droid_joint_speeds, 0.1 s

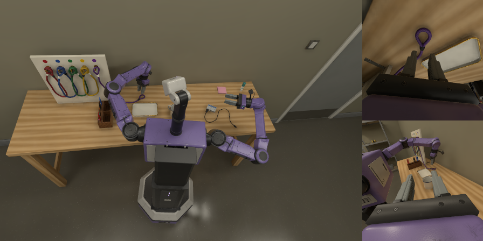R joints 127 115 71 117 137 94 -96, 354 -334 306, 20 98 -6, 98 -20 0, 42. L joints 108 35 64 74 68 117 -46, 561 264 86, -20 17 -96, -65 -76 1, 30. Torso joints 657. Base. Camera -536 68 1283, 57 -8 -82, 1 -99 11

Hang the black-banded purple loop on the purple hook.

[0.00, -0.01, -0.01, -0.02, 0.00, 0.01, -0.02, 0.55, -0.28, 0.23, 0.02, 0.21, -0.02, -0.32, 0.36, 0.69, 0.000, 0.000, 0.000, 0.00]
